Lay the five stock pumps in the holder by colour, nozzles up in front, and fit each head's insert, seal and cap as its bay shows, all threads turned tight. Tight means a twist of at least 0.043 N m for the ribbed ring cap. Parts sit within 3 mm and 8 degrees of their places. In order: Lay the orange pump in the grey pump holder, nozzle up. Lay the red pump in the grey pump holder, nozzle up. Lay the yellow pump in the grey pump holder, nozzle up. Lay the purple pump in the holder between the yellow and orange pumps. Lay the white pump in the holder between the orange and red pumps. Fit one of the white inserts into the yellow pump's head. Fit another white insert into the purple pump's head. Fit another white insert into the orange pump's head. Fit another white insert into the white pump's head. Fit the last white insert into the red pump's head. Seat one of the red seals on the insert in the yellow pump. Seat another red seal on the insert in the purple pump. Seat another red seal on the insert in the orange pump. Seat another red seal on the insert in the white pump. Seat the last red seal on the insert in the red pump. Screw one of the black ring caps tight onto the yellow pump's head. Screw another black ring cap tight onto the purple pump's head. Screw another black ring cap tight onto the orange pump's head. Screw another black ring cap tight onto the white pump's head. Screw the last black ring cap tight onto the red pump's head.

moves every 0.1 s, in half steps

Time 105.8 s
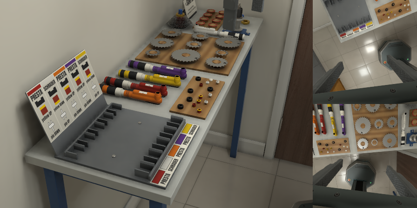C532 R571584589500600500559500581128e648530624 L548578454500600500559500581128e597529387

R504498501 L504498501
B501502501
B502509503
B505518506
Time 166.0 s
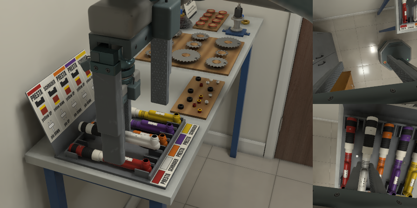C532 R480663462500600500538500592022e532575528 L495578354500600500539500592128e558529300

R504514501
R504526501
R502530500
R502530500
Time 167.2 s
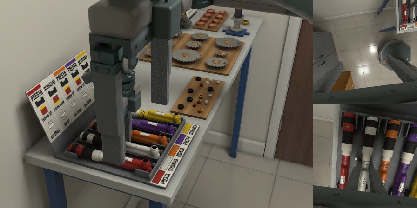C532 R480671462500600500538500592022e531580527 L495578354500600500539500592128e558529300

R504498501500500500509
hold
hold
R502486502
R502464502
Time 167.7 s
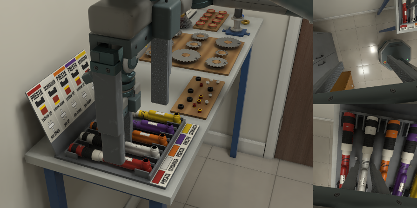C532 R481671462500600500538500592031e531580527 L495578354500600500539500592128e558529300

R507440507
R515424519500496502500
R531428540500492500484
R552448571500484500500
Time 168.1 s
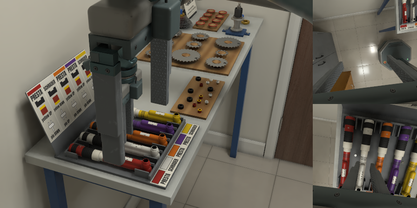C532 R482661464499600500537500593017e533574531 L495578354500600500539500592128e558529300

R569472596500480500500e546472602
R581488613500476500500e557478617
R585496620498476500500e565482618
R587498620500474498500e572492617
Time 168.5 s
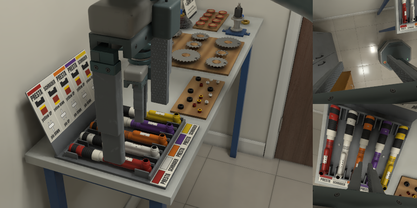C532 R493658481499600500525500597015e541569548 L495578354500600500539500592128e558529300

R585498620500474498500e578494614
R588498618500474498500e583496609
R587498620500474498500
R587498620500474498500
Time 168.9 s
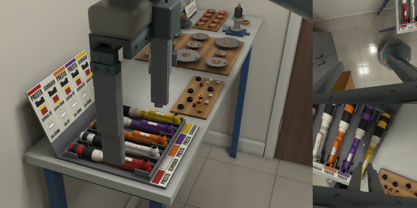C532 R506658499499600500511500599015e554568567 L495578354500600500539500592128e558529300

R587498620500476498500
R587498620500474500500e611502594
R585500620500474500500e614502587
R585498620500474500500
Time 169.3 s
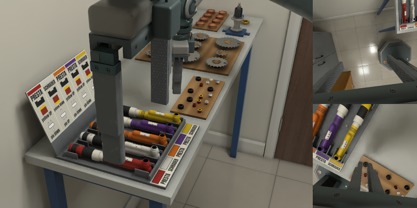C532 R518658516499600499499501600015e572569582 L495578354500600500539500592128e558529300

R585500620500476498500
R587500620502476498500
R586500618502476498500e631512561
R582500613502476500500e629510551
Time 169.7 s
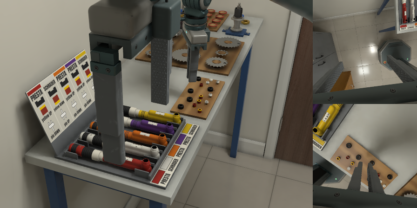C532 R532658537500600500484500599015e593570594 L495578354500600500539500592128e558529300

R576506604500478500500
R568516592500480500500
R555530574500484498500
R537542550
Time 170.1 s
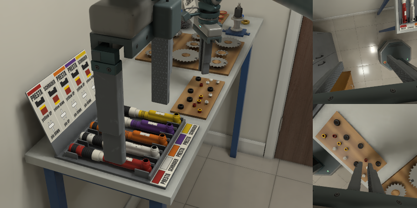C532 R543660552499600499473501596015e611573601 L496578354500600500539500592128e558529300

R521540528502494498500
R510528512
hold
hold
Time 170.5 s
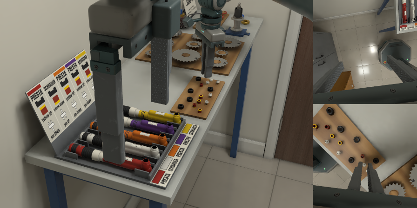C532 R546666556500600500470500595015e614576602 L495578354500600500539500592128e558529300

hold
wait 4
R500498498
hold
hold
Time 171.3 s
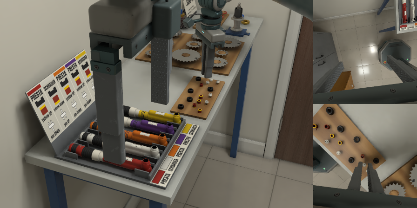C532 R546666556500600500470500595015e614576601 L495578354500600500539500592128e558529300

hold
R500512498500500500493
R500522498
R502530498
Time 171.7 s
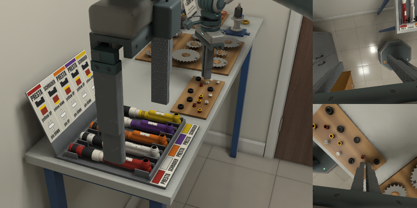C532 R545668556500600500470500595007e613577601 L495578354500600500539500592128e558529300

R502528500
R502522498
R502516500
R500510500
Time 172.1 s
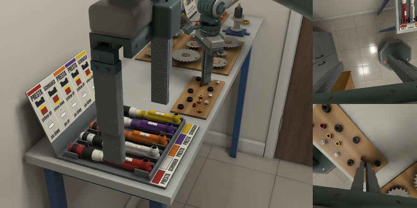C532 R546671556500600500470500595007e613579601 L495578354500600500539500592128e558529300

hold
hold
hold
R502498498500500502497
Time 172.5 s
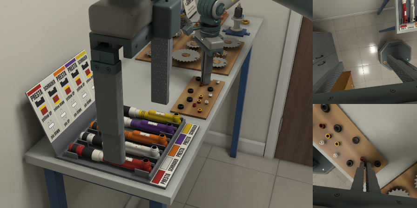C532 R545672556500600500470500595007e612579601 L495578354500600500539500592128e558529300

hold
R504498499500500500497
hold
R502496500e496492499
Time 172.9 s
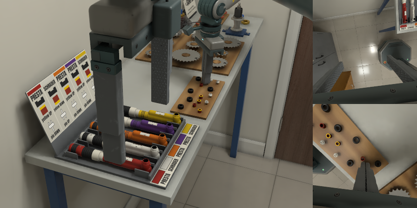C532 R546672555500600500470500595001e613579601 L495578354500600500539500592128e558529300

R502486500e500488500
R500468500e504482501
R501440496e506470499
R496416487500504500500
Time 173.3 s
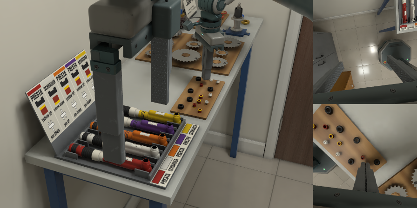C532 R545667555500600500470500595001e613577601 L495578354500600500539500592128e558529300

R483404460500512500500
R468404431500522500500
R454428400500532500500e404448468
R443454381500538500500e376458454
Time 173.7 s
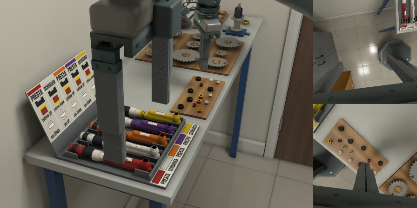C532 R540653545500600500482500598001e606570599 L495578354500600500539500592128e558529300

R439480368498542500500e362466444
R436492364498544500500e358476435
R436496364498544500500e361480427
R436498362498544500500e363484417
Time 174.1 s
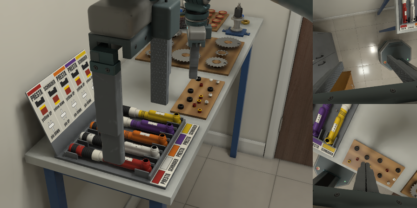C532 R530651524500600500505500600001e584564589 L495578354500600500539500592128e558529300

R436498364500544502500
R438500366500542502500
R445502380500538502500
R453508395498534502500
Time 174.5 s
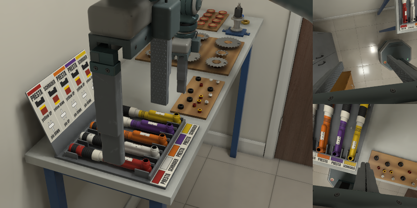C532 R520652503500600501528499596001e564563575 L495578354500600500539500592128e558529300

R464516420498526502500e433506434
R474524442498520502500
R486522465
hold
